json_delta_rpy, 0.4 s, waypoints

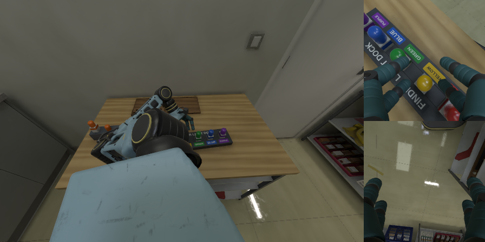R 411 -181 273, 0 0 -100, 0 100 0, 112, tips 19 -66 131, 19 66 131, -19 66 131, -19 -66 131. L 204 440 121, 39 -51 -77, -79 -61 0, 41, tips 19 28 131, 19 -28 131, -19 -28 131, -19 29 131. Base. Head 74 47. Camera 73 77 618, 18 65 -73, 96 -27 0

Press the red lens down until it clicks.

{"right": {"position": {"x": 0.0, "y": -0.1, "z": 0.0}}, "left": {"position": {"x": -21.4, "y": 3.5, "z": 12.8}, "rotation": {"roll": 0.0, "pitch": 0.1, "yaw": 6.8}, "grip": 0.26, "thumb": {"thumb_x": 0.0, "thumb_y": -5.9, "thumb_z": 0.0}, "index": {"index_x": 0.0, "index_y": 5.0, "index_z": 0.0}, "middle": {"middle_x": 0.0, "middle_y": 4.5, "middle_z": 1.0}, "ring": {"ring_x": 0.0, "ring_y": -5.0, "ring_z": 0.0}}, "head": {"pan": -0.1, "tilt": 0.0}}
